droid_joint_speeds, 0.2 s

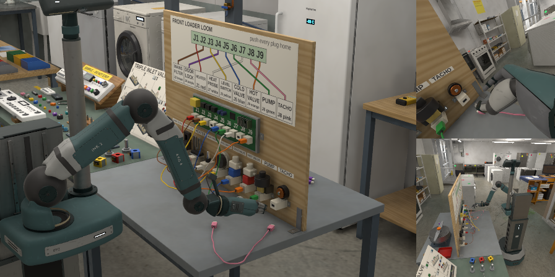R joints -71 48 112 -52 75, 236 636 114, -32 86 -39, 93 36 1, 18, tips 15 24 124, 15 70 126, 6 43 75. Torso joints 668. Base. Camera 1576 -660 995, -73 60 -33, 63 77 -1

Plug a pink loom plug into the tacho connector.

[0.05, 0.16, 0.05, -0.18, -0.08, 0.82, 0.000, 0.000, 0.000, 0.000, 0.000, 0.000, 0.000, 0.000, 0.000, 0.000, 0.000, 0.000, 0.00]
